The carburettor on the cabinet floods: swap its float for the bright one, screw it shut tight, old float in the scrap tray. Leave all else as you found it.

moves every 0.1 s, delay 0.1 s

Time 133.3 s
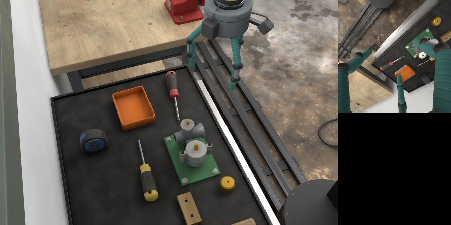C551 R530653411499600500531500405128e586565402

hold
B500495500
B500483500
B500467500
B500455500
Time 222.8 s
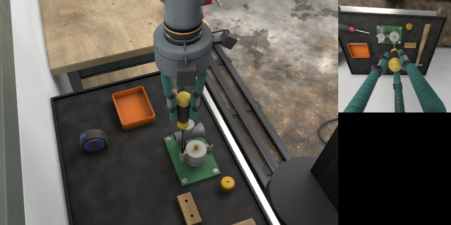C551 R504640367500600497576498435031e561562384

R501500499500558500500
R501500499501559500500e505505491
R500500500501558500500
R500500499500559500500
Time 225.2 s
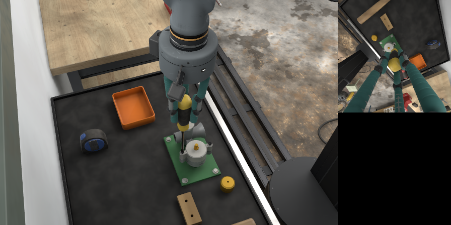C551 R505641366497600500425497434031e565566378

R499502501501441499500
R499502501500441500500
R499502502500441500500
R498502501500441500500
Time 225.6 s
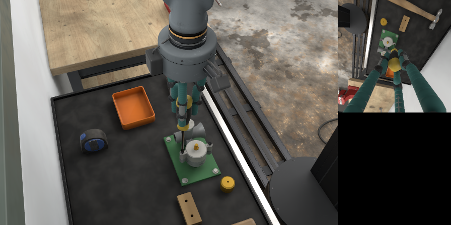C551 R505641366498600498493498400031e564564380

R498502500500441499500
R498502500500441499500
R498502500500442500500
R499502500500442500500
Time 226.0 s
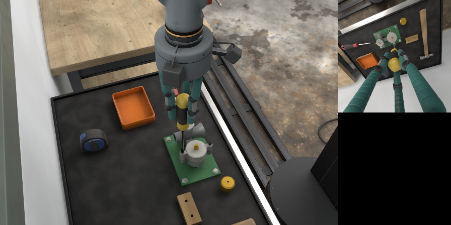C551 R504641366500600498581498441031e560563384

R499502500500442500500
R499502499500442500500
R499502499500442500500
R499502499500441500500
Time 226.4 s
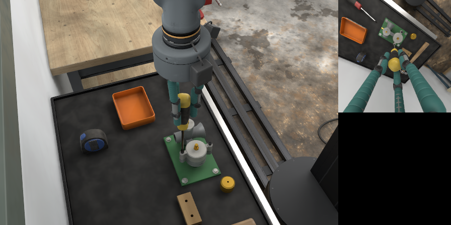C551 R504641366501600499599499513031e559563385

R499502499500446500500
R499502500500466500500
hold
hold
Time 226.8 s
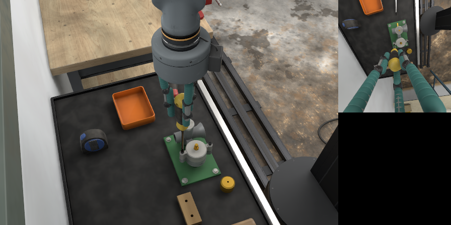C551 R504641366502600500564499577031e558564386

hold
R499498500
R499495500500504500500
R500495500500525500500
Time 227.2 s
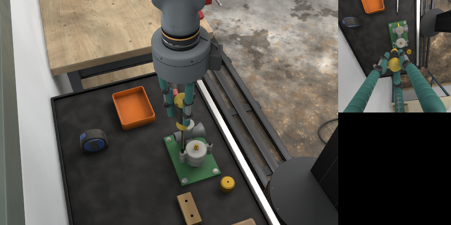C551 R503640366502600500565499576031e558564386

R501497501500547500500e503498496
R501499501500557500500
R501500500500558500500
R501500500500558500500
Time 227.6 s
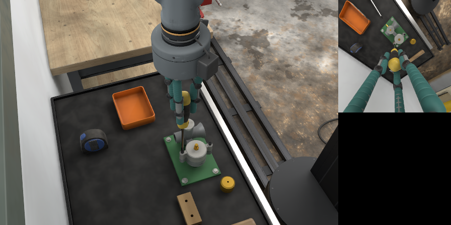C551 R504640366501600499600499508031e559563385

R501499501500559500500
R501499501500558500500
R501500500500558500500e506502493
R501500499500558500500
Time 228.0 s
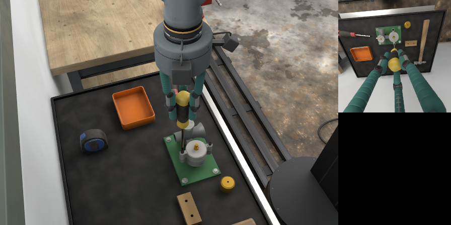C551 R504640367500600497569498428031e561563383

R501500499501559500500
R501499500501558500500
R500500500500559500500
R500500500500559500500
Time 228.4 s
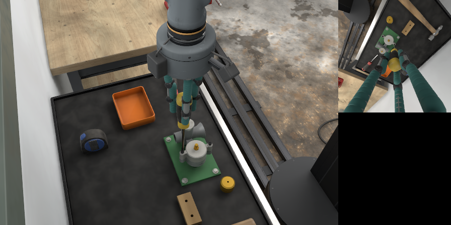C551 R504639366498600498487498401031e563564380

R501500499500558500500
R500500499500558501500e503510492
R500500499501559501500
R500500499501558500500
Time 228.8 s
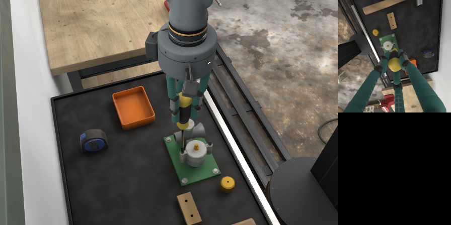C551 R505640366497600500415498447031e565568378

R500500499500559500500
R499500499500559500500
R500500499500558500500
R499500500500558500500e493516498
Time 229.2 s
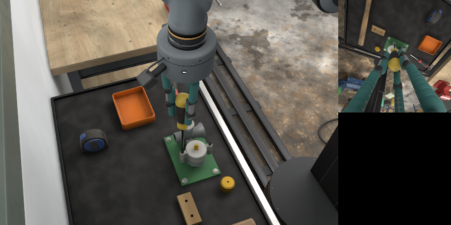C551 R504639366498600502403498523031e564572376

R499501500500554500500
R499504500500535500500
R500507500500508500500
R501505500500477500500
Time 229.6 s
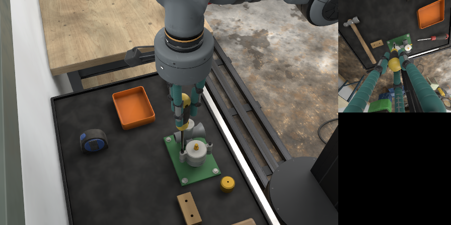C551 R504641366499600502434498575031e561578376

R501503500500453500500
R501502500500442500500
R500502500500441499500
R500502501500441499500e502490504
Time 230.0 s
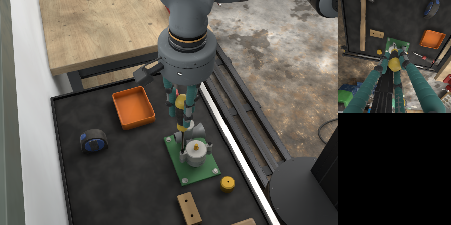C551 R504641366498600501400497506031e564572376

R500502501500441500500
R501502501500441500500
R500502501501441500500
R499502501501442500500
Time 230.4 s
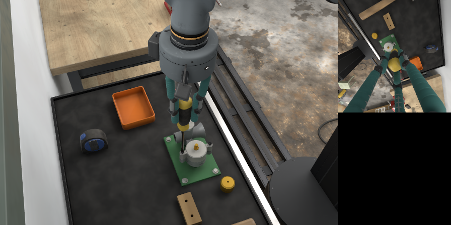C551 R505641366497600499433497426031e565567378

R499502501500442499500
R498502501500441499500e495498505
R498502501500441500500
R499502501500441500500
